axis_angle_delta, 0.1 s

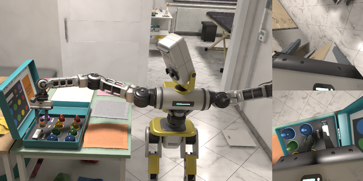R 123 -768 128, 34 -2 -94, -1 -100 1, 36. L 343 429 292, 28 -35 -89, -51 74 -45, 110. Base. Camera 1404 -319 955, -90 4 -43, 2 100 5

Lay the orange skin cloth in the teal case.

right position: 0.0 0.0 0.0
left position: 2.0 -0.6 -4.2; rotation: -0.94 0.05 -0.32 3.1
